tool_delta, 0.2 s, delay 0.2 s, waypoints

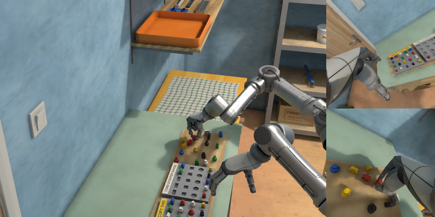R 154 1128 1686, 0 100 -1, -72 1 69, 4, tips 16 35 134, 17 63 135, 7 47 79, -11 43 70. L 224 886 1034, 0 100 0, 100 0 -2, 104, tips 9 10 133, 25 -112 135, 6 -113 135, -11 -113 131. Base. Camera 1164, 0 50 86, 100 -1 0

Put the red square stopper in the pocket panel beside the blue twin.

R506495460500500499496t501511497i501491497m501500495r500500496 L500500500500500500500 B500500500
